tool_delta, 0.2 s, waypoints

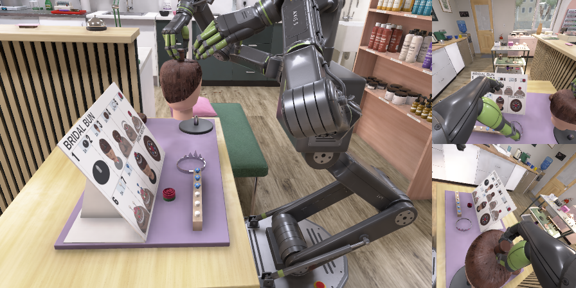R -119 226 1077, 12 99 -9, -66 1 -76, 19, tips 15 29 124, 23 63 125, 6 62 126, -10 43 56, -22 42 51. L 9 146 782, -33 80 51, 90 10 43, 96, tips 15 12 123, 21 -106 124, 4 -106 125, -13 -107 122, -28 -104 102. Base. Camera 1285, 2 47 88, 100 -3 0

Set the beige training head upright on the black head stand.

R502485492497500519485t502526491i498487495m500487494r500500500l500500500 L500500500 B500500500
